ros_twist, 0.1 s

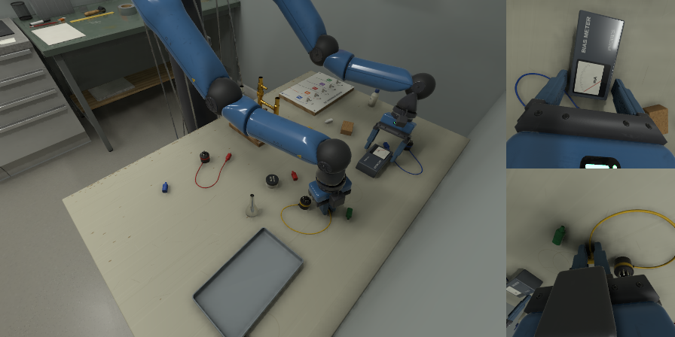R 676 -92 875, 8 18 -98, -39 -90 -20, 16. L 667 217 889, 2 -34 -94, -100 -7 0, 81. Base. Camera 819 -519 1470, -49 46 -74, 68 73 1

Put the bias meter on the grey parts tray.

right_twist: {linear: {x: 0.000, y: 0.000, z: 0.000}, angular: {x: 0.00, y: 0.00, z: 0.00}}
right_gripper: {position: 0.000}
left_twist: {linear: {x: 0.000, y: 0.000, z: 0.000}, angular: {x: 0.00, y: 0.00, z: 0.00}}
left_gripper: {position: 0.041}
cmd_vel: {linear: {x: 0.000, y: 0.000}, angular: {z: 0.00}}
